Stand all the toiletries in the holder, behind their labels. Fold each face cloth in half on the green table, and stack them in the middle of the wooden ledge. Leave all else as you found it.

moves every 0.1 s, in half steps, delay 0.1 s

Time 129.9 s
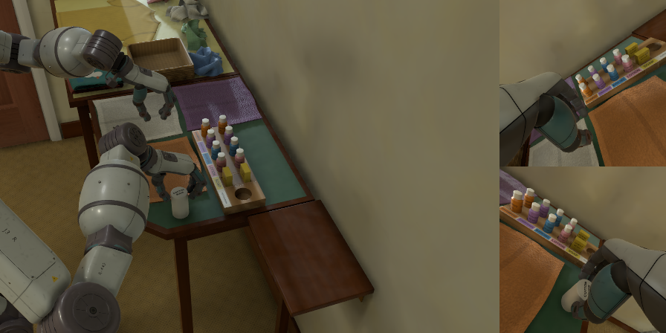C542 R462764510503600501595496532044t522525653i530589655m506590655e432718385 L440750577500600501406500467026t521465653i530419654m506419654e325734630

Rm500499500
Rt500506499i500497499m500498499
Rt501510498i500494499m500497499
Rt501511498i500493499
Rt501511498i500493499m500496499
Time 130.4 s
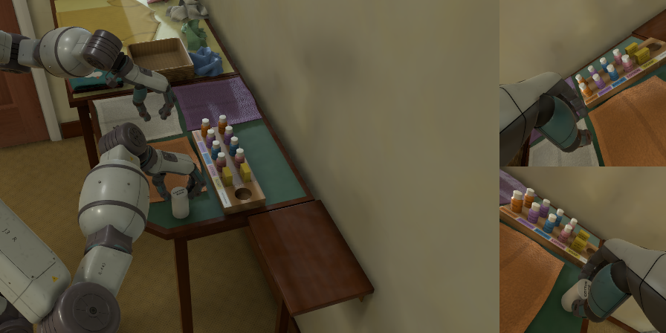C542 R462764510503600501595496532038t522529653i530586654m506588654e432718385 L440750577500600501406500467026t521465653i530419654m506419654e325734630

Rm500495499
Rt500510498
Rt500509499i500494499m500496499
Rt500508499i500495499m500497499
Rt500507499i500496499
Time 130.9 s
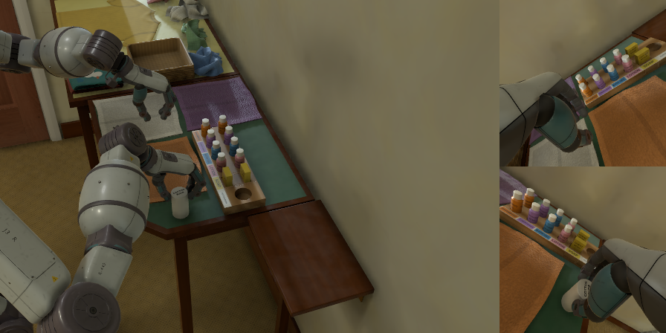C542 R462764510503600501595496532037t521529653i530586655m506587654e432718385 L440750577500600501406500467026t521465653i530419654m506419654e325734630

R500498500t501505499i500497499m500498499
R500494500i500498500m500498500
R500488500t500504500
R500480500
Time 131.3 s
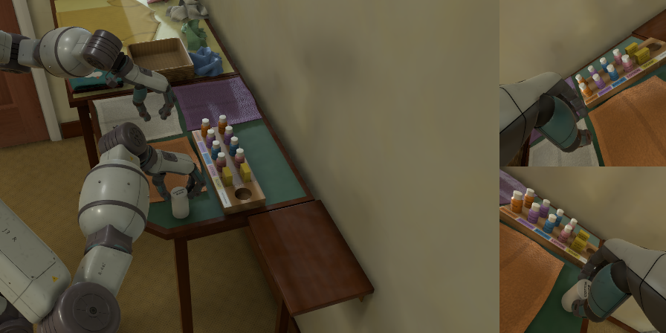C542 R462763510503600501595496532038t522528653i530586654m506587654e432717385 L440750577500600501406500467026t521465653i530419654m506419654e325734630

R500472500t500505499
R500464500t500504499m500499499
R507460503t500503499i499499499
R522458506t500502500
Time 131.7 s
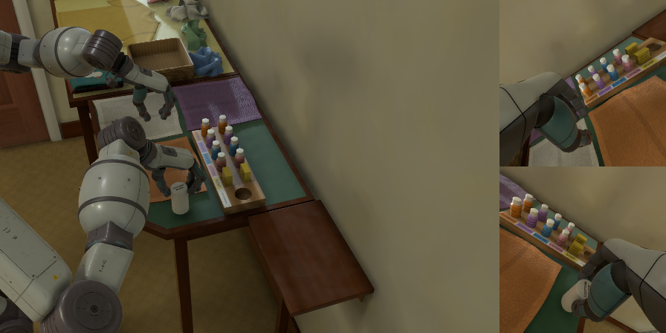C542 R462757510504600501595496532039t522528653i530586655m506587655e434716385 L440750577500600501406500467026t521465653i530419654m506419654e325734630

R541468511m500499500e523478514
R556484516t500505499i500497500m500498500
R567496518t501508499i500496500m500497500
R569500519
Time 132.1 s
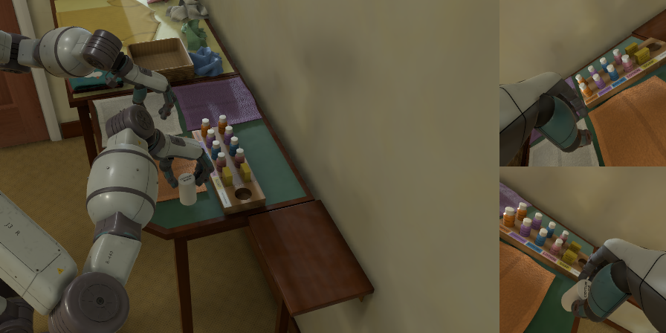C542 R471752513503600501595496532039t522528653i530586655m506587655e438713389 L440750577500600501406500467026t521465653i530419654m506419654e325734630

R571498519500498500500i500495499
R569498519t500505499i500496499e519490523
R567500520t500504499i500497499m500498499e519490523
R567500520t500503499i500498499e519490525
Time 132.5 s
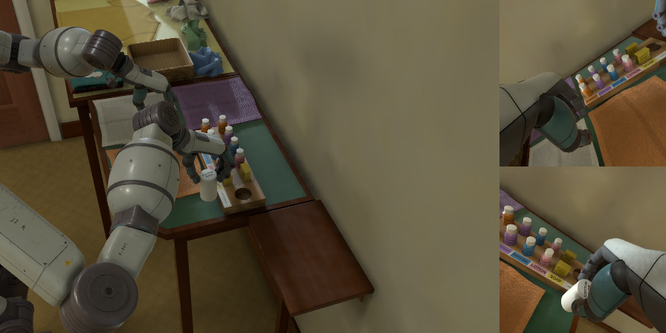C542 R483752516502600501594497533038t522528653i530586655m506587655e441712392 L440750577500600501406500467026t521465653i530419654m506419654e325734630

R565500520t500503500i500499500
R562498517
R556498516t500507499i500497500
R547502513t500506499
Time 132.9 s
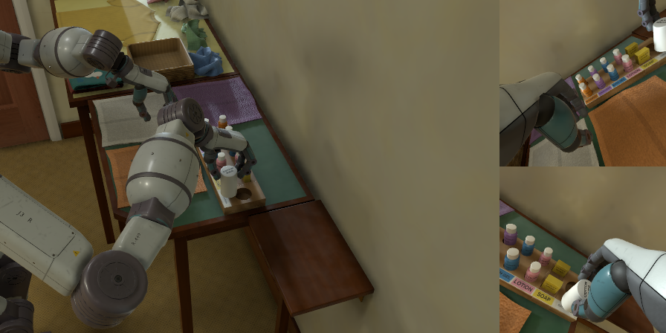C542 R496752520502600501594497533039t522527653i530586655m505587654e444710398 L440750577500600501406500467026t521465653i530419654m506419654e325734630

R537506511t500505499
R525512505t500503500i500498500
R513516504t500502500
R504516501
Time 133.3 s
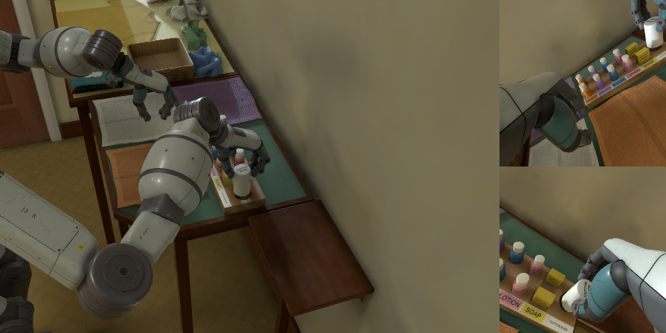C542 R504753522503600501594497533038t522528653i530586655m505587654e446710402 L440750577500600501406500467026t521465653i530419654m506419654e325734630

Ri500499499m500499500
R500504500t500502499
hold
hold
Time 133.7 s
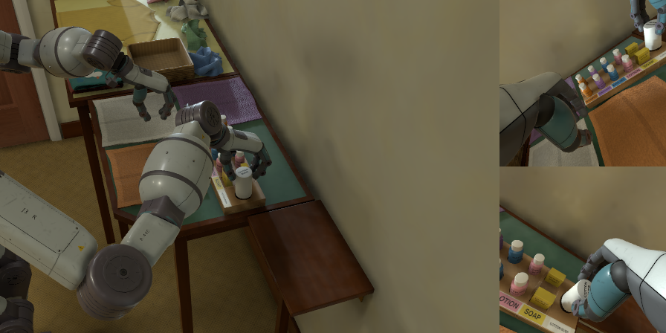C542 R505755522503600501594497533039t521527653i530586654m505587655e445711402 L440750577500600501406500467026t521465653i530419654m506419654e325734630

Rt500505500i500498500
Rt500508499i500496499m501497499
R498500498t500510498i500494499m501496499
Rt500508498i500495499
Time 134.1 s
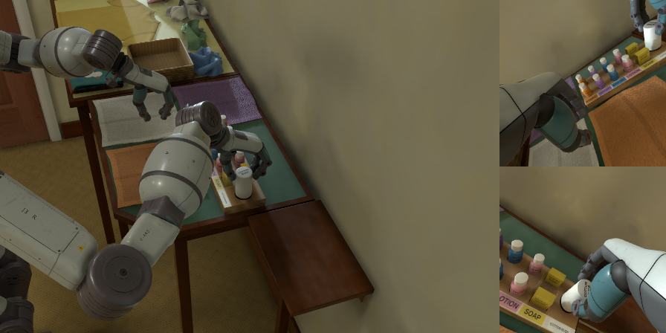C542 R505755522503600501594497533038t521528653i530586654m506587655e445711402 L440750577500600501406500467026t521465653i530419654m506419654e325734630

R498502498t500506499i500496500m500497500
R500504500t500505499m500497499
R500506500500502500500i499497499e502498498
R500508500t500504499i499498499m500498499
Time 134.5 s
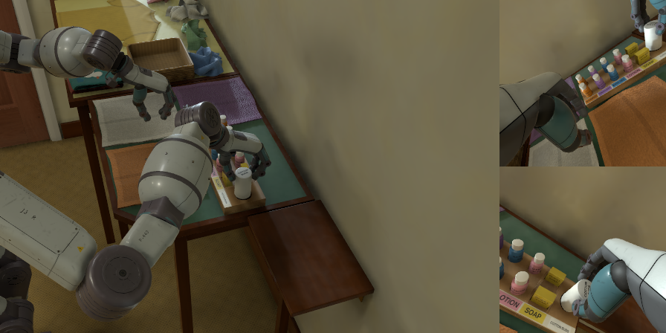C542 R504756522503600501594497533038t521528653i530585655m506587655e445711402 L440750577500600501406500467026t521465653i530419654m506419654e325734630

R500512500t500504500
R500514500
R500516500t501507499i500497499m500498499
R500516500i500497500
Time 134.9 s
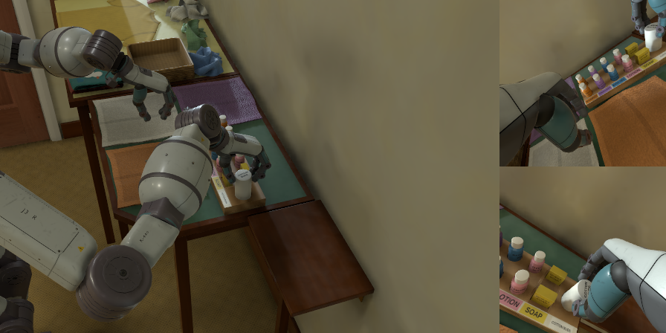C542 R504758522503600501595497532039t521527653i529585654m506587654e445712402 L440750577500600501406500467026t521465653i530419654m506419654e325734630

R500514500t501506499m500498500
R500510500t500505499
R500506500
R500506500t500504499i500497499
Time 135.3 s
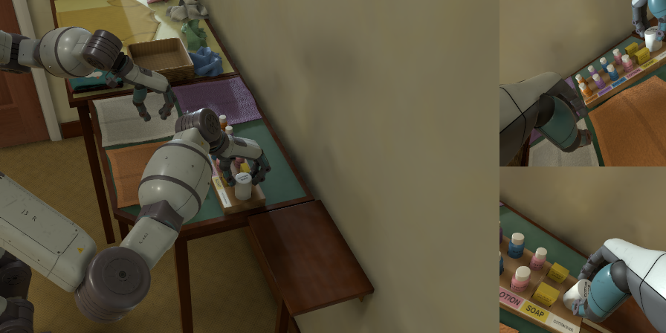C542 R504761522503600501595497532038t522528653i530586655m506587655e444713402 L440750577500600501406500467026t521465653i530419654m506419654e325734630

Rt500503499i500498499
Rt500503500i500499500
hold
Rt500506499i500497499
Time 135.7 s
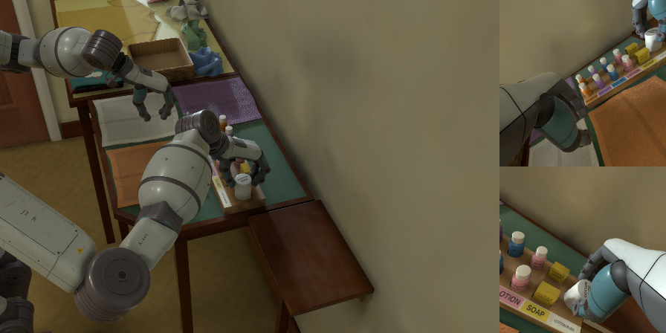C542 R504761522503600501595497532039t521527653i530586655m506587655e444713402 L440750577500600501406500467026t521465653i530419654m506419654e325734630

Rt500505499i500497499
Rt500503500i500499500m500499500
Rt500499500i500500501m500499500
Ri500501500m500501500
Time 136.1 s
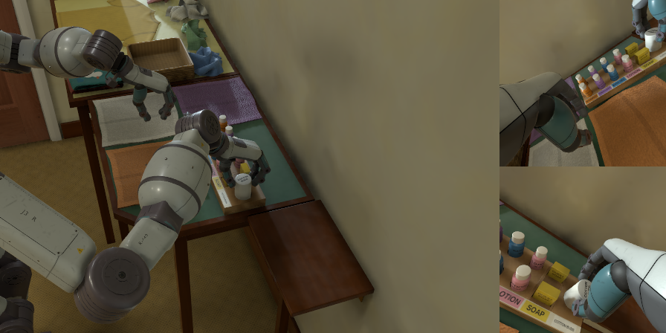C542 R504761522503600501595497532039t521527653i530586654m506587655e444713402 L440750577500600501406500467026t521465653i530419654m506419654e325734630

Rt500499500i500501500
Rt500499500i500502500m500502500
Rt500498500i500502500m500502500
Rt500495500i500506500m500505500
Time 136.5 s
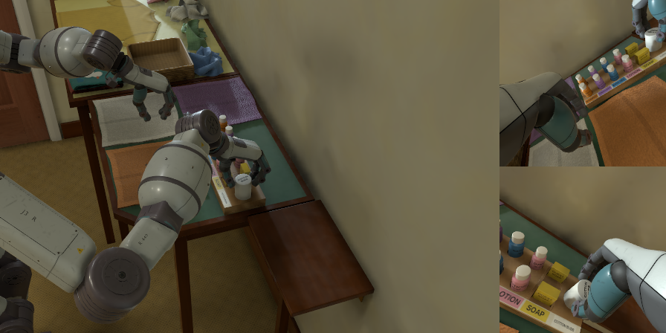C542 R504761522503600501595497532042t521526653i530587655m506588655e444713402 L440750577500600501406500467026t521465653i530419654m506419654e325734630

Rt500494500i500508500m500507500
Rt500496500i500506500
hold
Rm500500499
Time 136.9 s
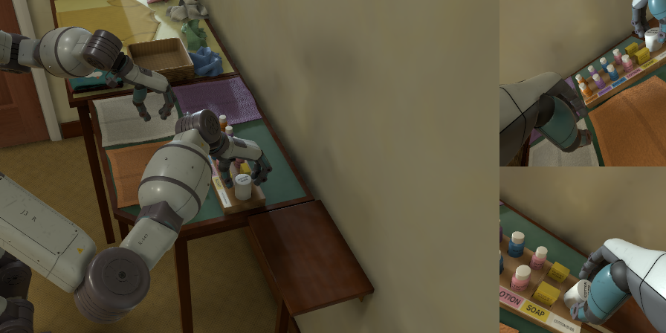C542 R504761522503600501595497532054t521521653i530595655m506595655e444713402 L440750577500600501406500467026t521465653i530419654m506419654e325734630

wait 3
R500496500t500501500i500499500 Lt500502500i500498500m500498500
R500490500m500499500 L498502498500502500500t500505500i500495500m500494500
R500482500 L497506496t500509500i500491500m500491500
R498476500t500501500 L495508497500504500500t500511500i500489500m500489500
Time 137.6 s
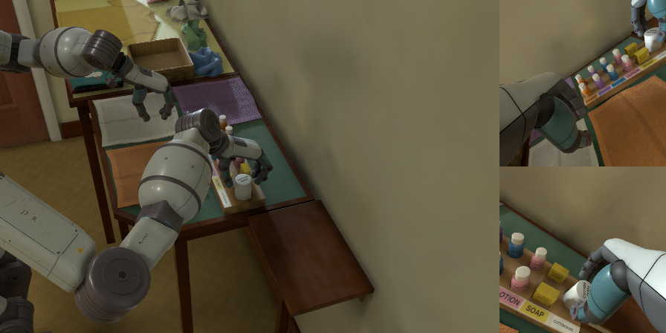C542 R504760522503600501595497532053t521521653i530594655m506595654e444713402 L440750577500600501405500468032t521468653i530416654m506415654e325734630

R494466501 L495510495
R488460502e507482497 L493512495500504500500
R472462503500498500500e507484493 L492514491500506498500
R456470504500496500500 L490516492500506498500
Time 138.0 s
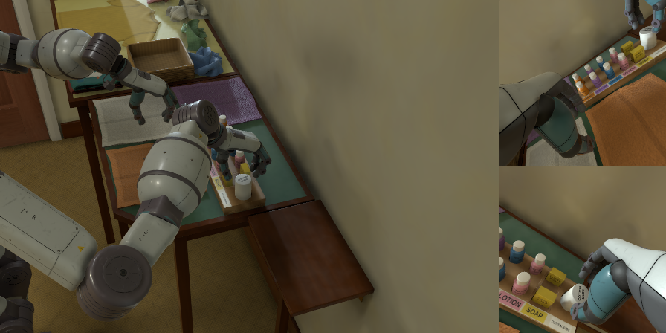C542 R503753522503600501595496532052t521521653i530594655m506594654e445711401 L439752576500600501405500470051t521478653i530406654m506406654e323734630

R436488506500494500500 L490520490500508498500e481496506
R428496506500492500500 L490520490500508498500e481494506
R422506507498492502500 L490524490500508498500e479494506
R422510507498494502500 L490526492500508498500e478498502
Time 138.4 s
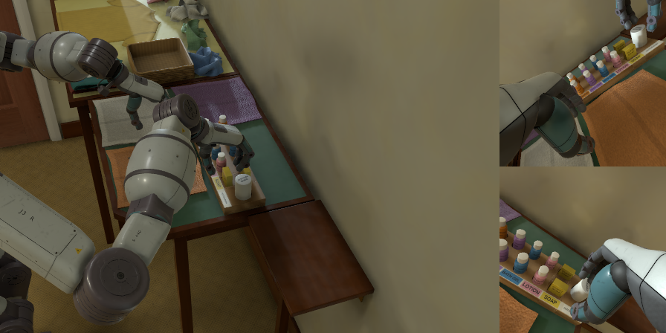C542 R488751524503600501593496537052t521521653i530594655m506594654e444711399 L436757573501600500403501476051t521478653i530406654m506406654e318733631

R420508509500494500500 L493524493500508498500
R420508507498494500500 L491526494500508500500
R420510507498494502500 L493526493500506500500
R422510507498492502500e492514502 L495524495
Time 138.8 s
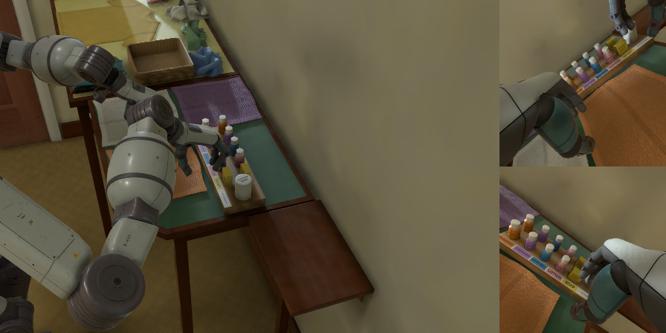C542 R474752525504600501592496540052t521521653i530594655m506594654e442714398 L435761572502600501402502481052t521478653i530406654m506406654e315733631

R422510507500492502500e492512500 L495526497
R424514506500492500500 L495528497
R430530507 L497528496
R442546505 L500526498
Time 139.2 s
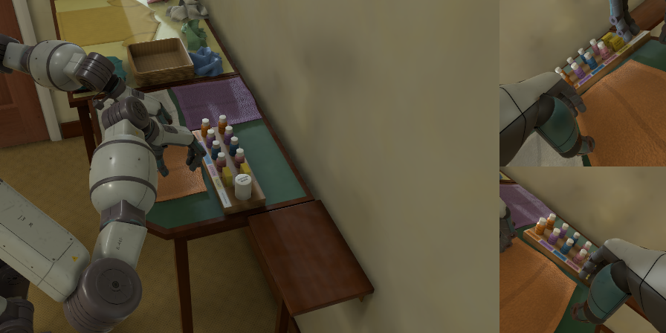C542 R457756527504600502589496545052t521521653i530594655m506594654e439719399 L434767572502600501402502481052t521478653i530406654m506406654e312735630

R458558504498498502500 L500524500
R474558503e482522499 L500522500
R482554503e485516499 L500520500
R486546503e487516498 L500516500
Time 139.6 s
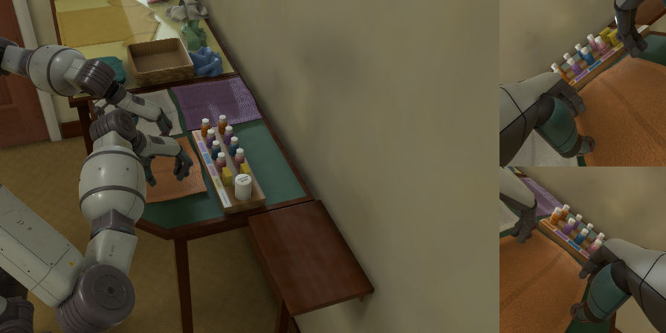C542 R450767527503600501589497546052t521521653i530594655m506594654e435724399 L434772572502600501402502481052t521478653i530406654m506406654e311736629

R488538500e487516498 L500514500
R492532500e489512498 L500512498
R496520501 L500506500
R498512500 L500504500
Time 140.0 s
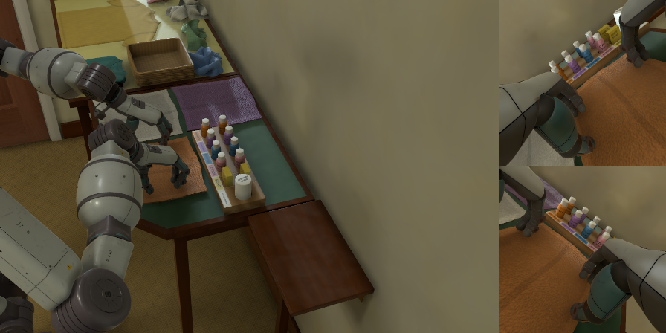C542 R449773527502600501589497546052t521521653i530594655m506594654e433726399 L434774571502600500402502481052t521478653i530406654m506406654e310736629

R498506500
hold
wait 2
R500502500 L500502500
R500504500 L500504500
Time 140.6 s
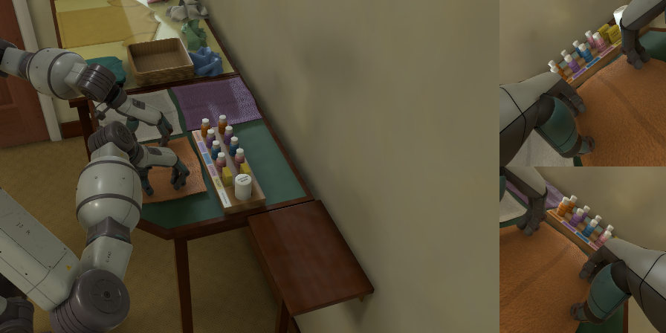C542 R448774527503600501589497546052t521521653i530594655m506594654e433727399 L434774571502600501402502481052t521478653i530406654m506406654e310736628

R500506500 L500506500
R500506500 L500506500
R500508500 L498508500
R500508500 L498508500
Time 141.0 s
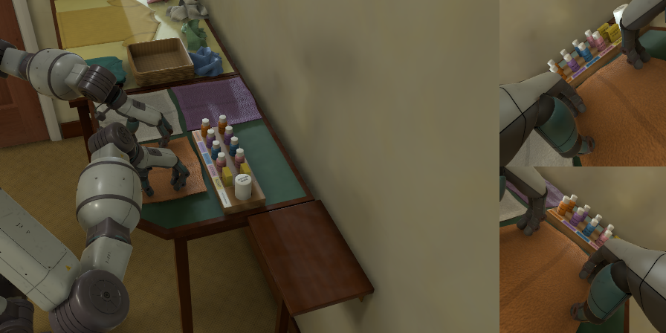C542 R448775528502600501589497546052t521521653i530594655m506594654e432727399 L434775571502600501402502481052t521478653i530406654m506406654e310737628

R500508500500502500500 L500508500
R500506500 L500506500
R500506500 L500506500
R500506500 L500506500
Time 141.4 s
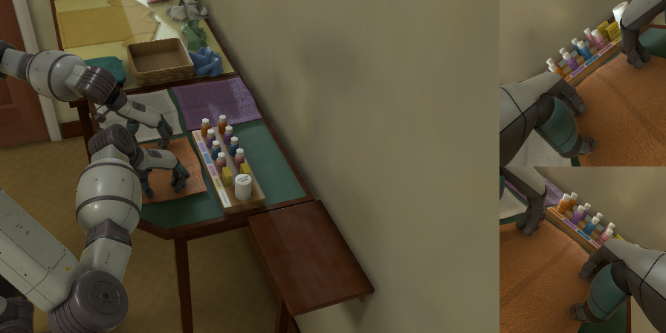C542 R448776527502600501589497545052t521522653i530594655m506594654e432728399 L434776571502600501402502481052t521478653i530406654m506406654e310737628

L500506500502498498500
hold
hold
Lt501501500
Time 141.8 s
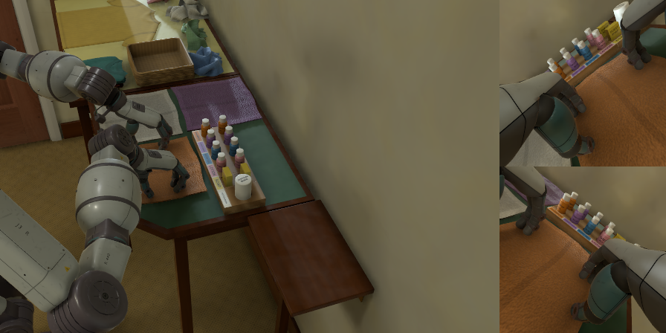C542 R448777527502600501589498545052t521522653i530594655m506594654e432728399 L434776571502600501402503480051t521478653i530406654m506406654e309737628

Rt501499500
R502504500500500502500 L500506502498500502500
R502504500499500504500 L502506502497500507500
R502504502497500507500i500500499
hold
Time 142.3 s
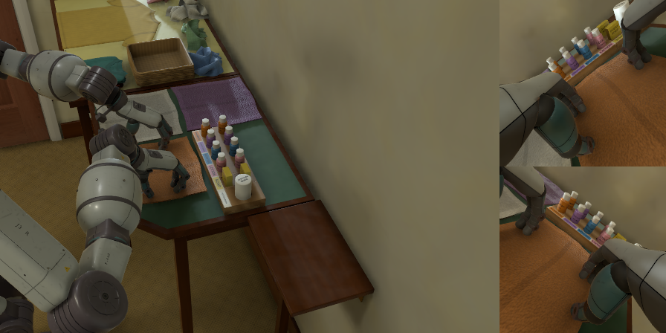C542 R448777527501600501589499545052t521522653i530594655m506594654e432728399 L434776571500600500402500481052t521478653i530406654m506406654e310737628

Lt501501501i500500501
Lm500499501
hold
Ri500499501m500501501 L500506500498500502500t502501500i500499500
hold
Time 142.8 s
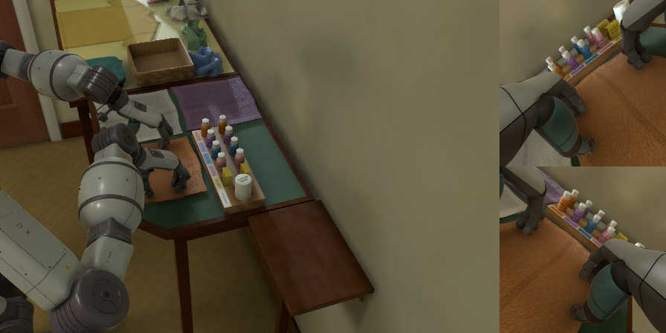C542 R448777528499600500589501545052t521522653i530594654m506594654e432728400 L434776571500600500402500481051t521478654i530407655m506406655e311737628

hold
Rt501501500i500499500m500499500 Lt500498500i500502500m500501500
Rt500505500i500495500m500495500 Lt500495500i500505500m500505500
R500504500
Ri500494500m500495500 Lt500494500i500506500m500505500
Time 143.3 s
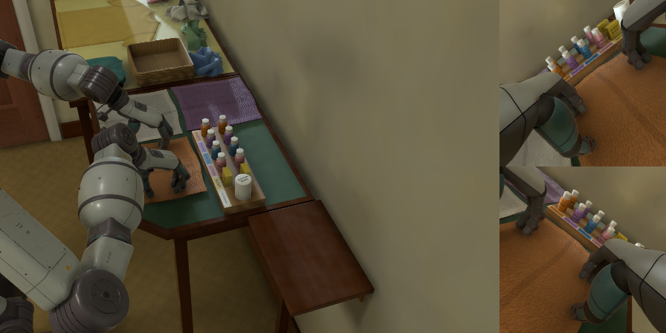C542 R449777528499600500589501545049t521523653i530593655m506592655e432728400 L434776572499600499402499481049t522477654i530407655m506407655e311737628

Rt500504500i500494500m500494500 Lt500494500i500506500m500506500
Rt500504500i500493500m500494500 Li500507500m500501500
R498504498t500504500i500493500m500494500 Lt500494499i500502499
Rt500505500i500493499m500499499 Lt500494499
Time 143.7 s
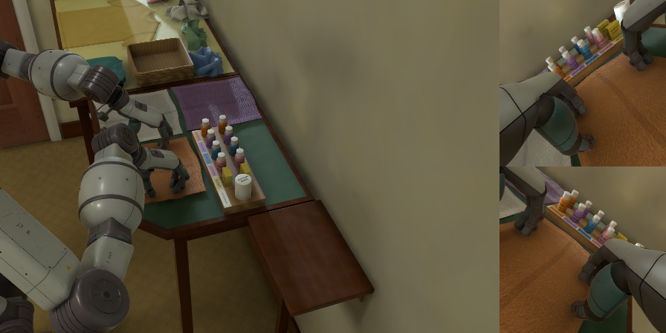C542 R449777528499600500589501545042t521526653i530588655m506589655e432728400 L434776572500600499402500481043t522473654i530410655m506410655e311737628

Rt500505500i500492499
Rt500505500i500493500 Li500501500
Rt500505500 Lt500496500i501500500
Rt500506500i500494500
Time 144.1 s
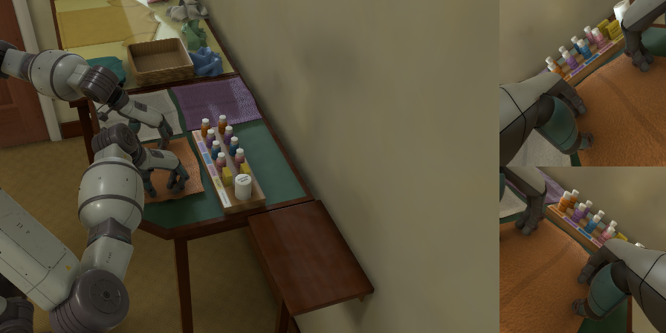C542 R448777527499600500589501545035t521530654i530581655m506589654e432728399 L434776571500600499402499480040t522470653i530409655m506408655e311737628

Rt500507499i500492499
Rt500507499i500491499 Lt500496500
Rt500507499i500491499 Lt500495500
Ri500497499 Li499500500
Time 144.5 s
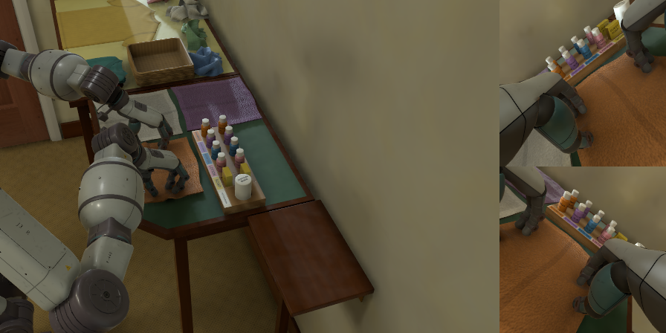C542 R448777528499600500589501545026t521535653i530576656m506588654e432728399 L434776572499600499402499480039t522468654i530409655m506408655e311737628

Rt500504500 Lt500495500
Rt500504500 Lt500498499
Rt500504500 Lt500491497i500505499m500504499
Rt500505499 Lt501485496i500510499m500506499
Rt500506499 Lt501482495i500512498m500508498
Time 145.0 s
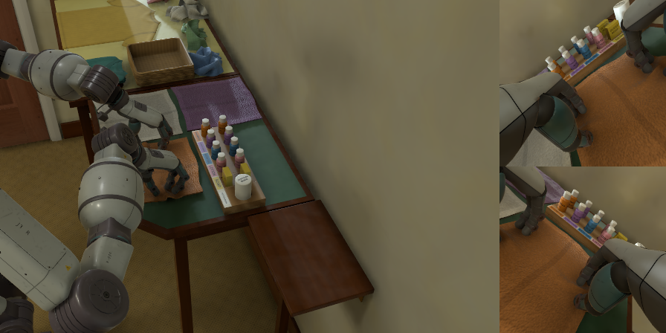C542 R448777527499600500589501545023t521539654i530576655m506588654e432728399 L434776571499600499402499481037t522466653i530409654m506408655e311737628

hold
Rt500505500 Lt501492498i500506499m500507499
Li500504499
Rt500504500 Lm500505499
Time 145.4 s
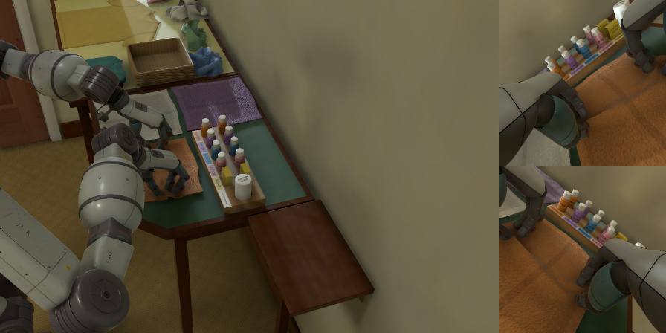C542 R448777528499600500589501545019t521543653i530576655m506588654e432728399 L434777571499600499402499481011t523449649i530420653m506414653e311737628

Rt500506499 Lt500497499i500504499m500505499
hold
Rt500504499i500496499 Lt500497500m500504500
Rt501509497i500492498m500497500 Li500503500
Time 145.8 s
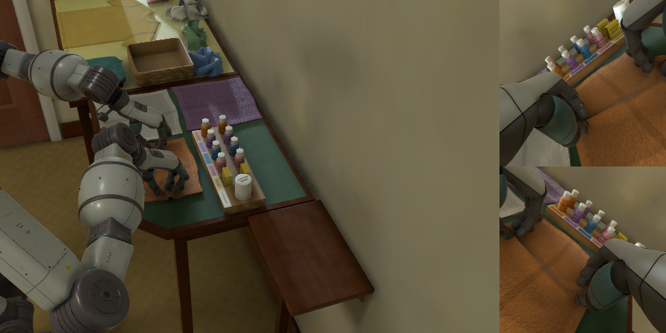C542 R448777528499600500589501545017t521545654i530576655m506588654e432728399 L434777571499600499402499481006t523446648i530423652m506417653e311737628

Rt502515495i500488496m500495499 Lt500497500
Rt502517494i499487496m500495499 Lt500497499i500504499m501504499
Lt500496499i500505499m501505499
Rm500498499
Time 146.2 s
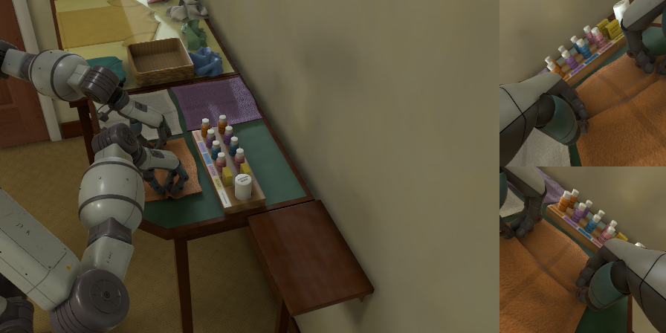C542 R449777528499600500589501545006t522551652i530572654m506584653e432728399 L434777571499600499402499481003t523445649i530424653m506418653e311737628

hold
Ri500489496 Lt500496499i500505499m500503500
Rm500499500
Lt500495499i500506499
Lm500503499
Rt501513495m500499500 Lt500495498i499507498
Lt500494498m500504499
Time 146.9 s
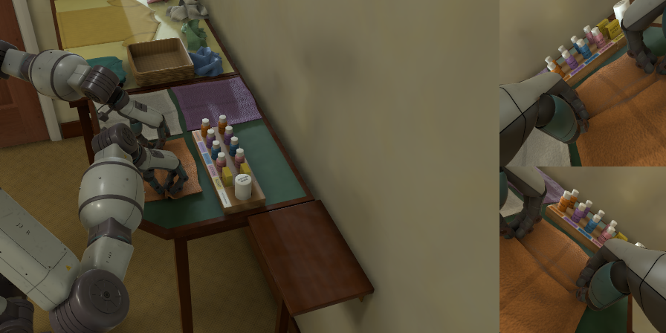C542 R448777528499600500589501545005t522551652i530572654m506581653e432728399 L434777571499600499402499480000t523444650i530425653m506423653e311737628

hold
Li500507498
Li500508498
Lt500494498
hold
Lt500493497m500503499
Lm500504499
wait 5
L498502500
R500500500
R500496500 L498498500
R500492500 L498492500i500508497
R500486500 L498486500
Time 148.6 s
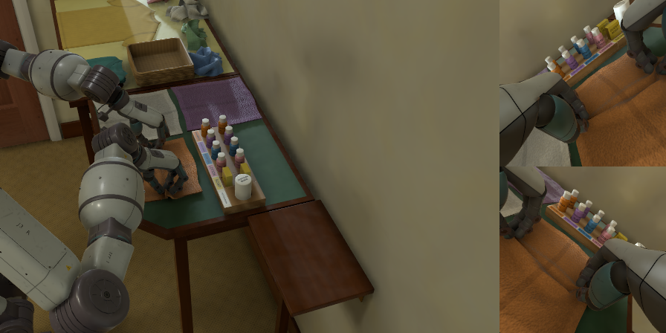C542 R448777528499600500589501545005t522551652i530572654m506581653e432728400 L434776571499600499402499480000t523443650i530425654m506425653e311737628

R500482498 L500484500
R500480498 L500482500
R500482500 L500482502
R500482502e511490502 L500482502
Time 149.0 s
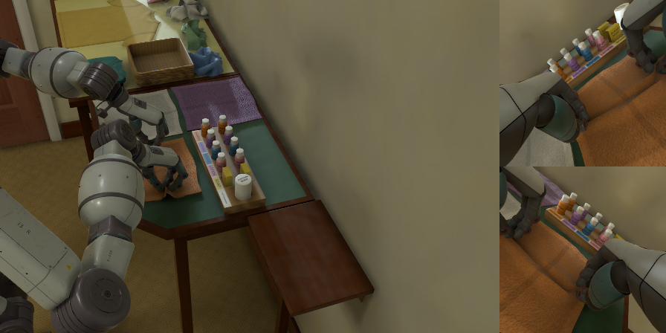C542 R448773527499600500589501545005t522551652i530572654m506581653e433727400 L434773571499600499402499481000t522441649i530428653m506428652e312736629

R498482500 L500482500t500512504i500495502m499497502
R500484500 L500484498t500508504i500499502m499501502
R500488500 L500488500t500507504
R500492500 L500492500t500501502i500504501m500504501
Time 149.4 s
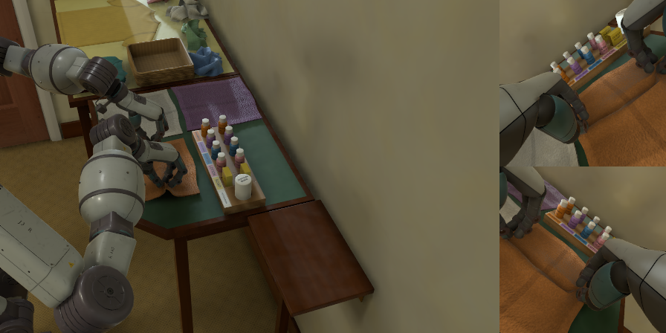C542 R448770527499600500589501545005t522551652i530572654m506581653e435725400 L434769571499600499402499481003t521449652i530425655m505427654e313736629

L500494500t500499501i500505500m500505500
R500498500 Li500506500m500505500
Lt500499500i500507500m500506500
Lt500497499i500502499m500501500
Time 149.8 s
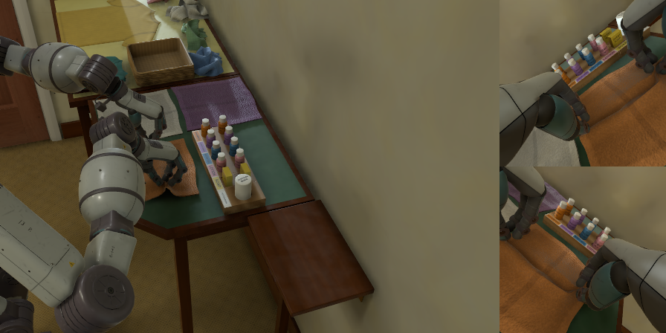C542 R448769527499600500589501545005t522551652i530572654m506581653e435725400 L434768571499600499402499481000t521449654i530431655m505432654e313736629

Lt501490496i500506497m501502498
R500500500 L500500500t501491497m501502499
Lt501495499i500504499m500501500
Lt500499500i500502500m500498501
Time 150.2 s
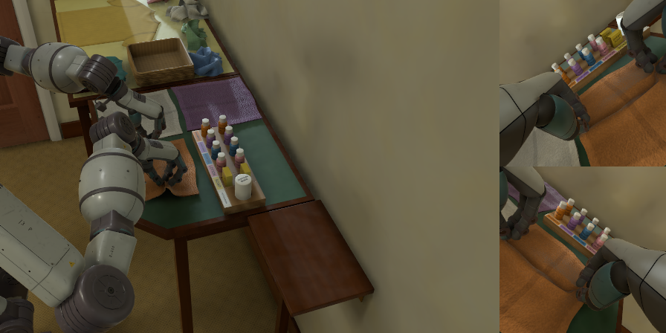C542 R448768527499600500589501545005t522551652i530572654m506581653e435725400 L434768571499600499402499481000t521446653i530432654m506435654e313736629

L500502500t500511501i500492501m500492501
L502506500t501518501i500485501m500479501
L502510500t501521500i500482500m500482500
L502512498t500520499i500484499m500486499
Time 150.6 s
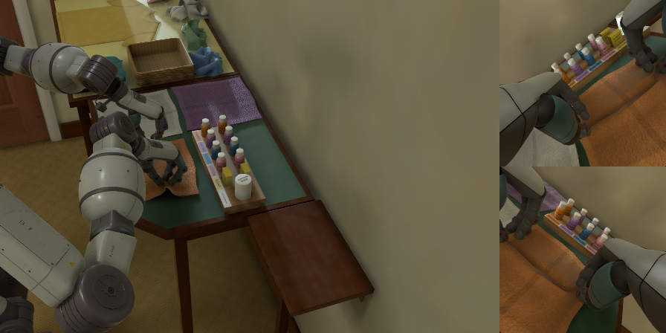C542 R448768527499600500589501545005t522551652i530572654m506581653e435725400 L434769571499600499402499481022t522462654i530420655m506418655e313736629

L502512498t499513499m500492499
L502512498m500495500
L502510500
L502510500
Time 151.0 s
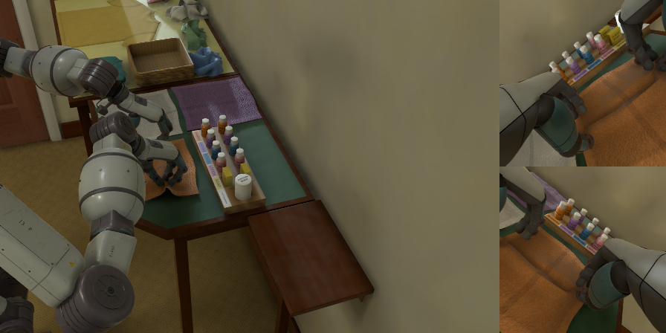C542 R448768527499600500589501545005t522551652i530572654m506581653e435725400 L435771571499600499402499481043t521474653i530410654m506411654e313737628

L502508500
hold
L500502498
hold
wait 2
